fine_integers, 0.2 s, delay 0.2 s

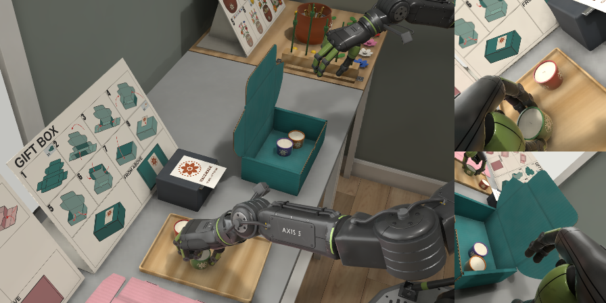R 508 -164 191, 31 18 -93, 57 75 34, 60, tips 15 10 124, 24 84 125, 6 84 125, -10 41 66, -22 39 59. L 605 409 30, 7 0 -100, -100 -1 -7, 37, tips 15 -22 124, 24 -74 125, 6 -73 125, -9 -40 61, -21 -40 55. Base. Camera 265 1055 948, 30 -70 -65, -91 -41 1
50838,-16410,19109,9553,27085,4041,5957,1473,979,12424,2395,8433,12533,647,8439,12525,-976,4056,6576,-2160,3892,5916,60504,40861,2964,-21964,21791,-780,3692,1489,-2174,12421,2365,-7392,12537,561,-7341,12491,-946,-4008,6078,-2065,-3976,5481,0,0,0

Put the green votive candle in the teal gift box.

50827,-16383,19125,9557,27088,4063,5961,1483,952,12424,2393,8451,12533,644,8457,12528,-1016,4061,6636,-2141,3890,5915,59480,37665,9314,-21963,21783,-787,2240,1688,-4363,11820,2290,-6081,12234,559,-6234,12193,-1040,-4102,5708,-2098,-4057,5163,18,8,1
